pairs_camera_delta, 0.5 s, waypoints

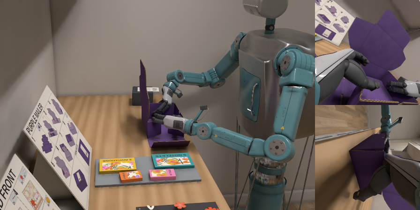R -11 41 1737, -68 73 6, 20 26 -94, 43, tips 17 -6 123, 22 52 125, 4 52 124. L 33 52 1553, -32 -15 94, 94 5 32, 68, tips 19 -6 125, 21 -89 126, 7 -90 125. Base. Camera 627, 2 -95 -32

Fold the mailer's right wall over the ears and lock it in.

R: position x=-3 y=+15 z=+11 rotation rx=+0.9 ry=+0.1 rz=+1.0 grip=-3 thumb thumb_x=+0 thumb_y=+0 thumb_z=+0 index index_x=+0 index_y=-2 index_z=-1 middle middle_x=+0 middle_y=-3 middle_z=-3 | L: position x=-2 y=+9 z=+2 rotation rx=+0.3 ry=+0.1 rz=-0.8 grip=+1 thumb thumb_x=-3 thumb_y=+1 thumb_z=-1 index index_x=+0 index_y=+0 index_z=+0 middle middle_x=-2 middle_y=+0 middle_z=+0 | base forward=+0 left=+0 turn_left=+0.0
